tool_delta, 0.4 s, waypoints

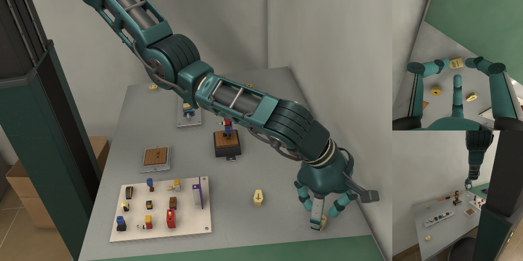R 177 583 488, 0 100 0, -100 0 -7, 34, tips 0 -26 152, 22 13 152, -22 13 152. Base. Camera 622, -7 58 81, 99 12 0

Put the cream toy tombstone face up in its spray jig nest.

R498498519500500500502t500499500i501501500m499500500 B500500500
